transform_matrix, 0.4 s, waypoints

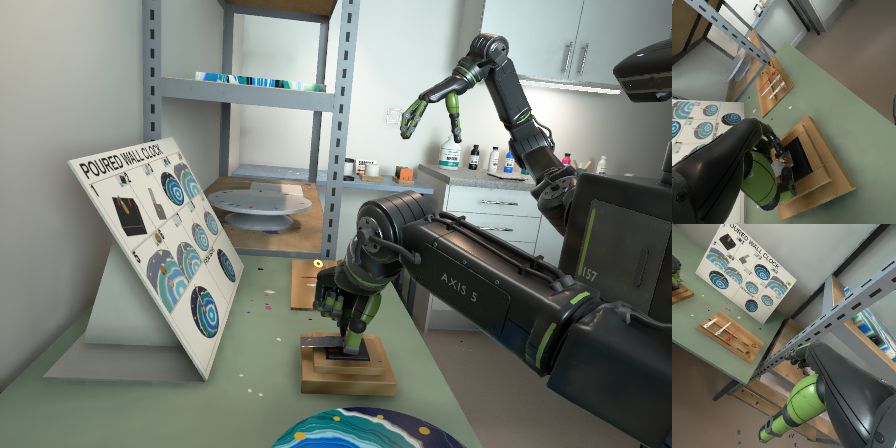R 279 -412 1150, 0 0 -100, 100 0 0, 96, tips 15 -12 123, 21 106 124, 4 106 125, -13 107 122, -28 104 102. L 503 50 879, 18 0 -98, -5 100 -1, 10, tips 17 -28 107, 18 -63 108, 6 -45 63, -10 -43 56, -22 -42 51. Base. Camera 589 604 1181, -11 -97 -24, -99 9 9
right matrix: 0.000 1.000 0.000 0.279 1.000 0.000 0.002 -0.412 0.002 0.000 -1.000 1.150; gripper: 0.096; thumb: 0.015 -0.012 0.123; index: 0.021 0.106 0.124; middle: 0.004 0.106 0.125; ring: -0.013 0.107 0.122; little: -0.028 0.104 0.102
left matrix: -0.983 -0.052 0.178 0.503 -0.052 0.999 0.004 0.050 -0.178 -0.006 -0.984 0.879; gripper: 0.010; thumb: 0.017 -0.028 0.107; index: 0.018 -0.063 0.108; middle: 0.006 -0.045 0.063; ring: -0.010 -0.043 0.056; little: -0.022 -0.042 0.051
base: 0.000 0.000 0.000

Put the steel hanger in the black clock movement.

right matrix: 0.000 1.000 0.001 0.279 1.000 0.000 0.001 -0.412 0.001 0.001 -1.000 1.150
left matrix: -0.985 -0.043 0.170 0.503 -0.042 0.999 0.010 0.050 -0.170 0.002 -0.985 0.874; gripper: 0.000; thumb: 0.017 -0.032 0.106; index: 0.019 -0.058 0.106; ring: -0.010 -0.043 0.055
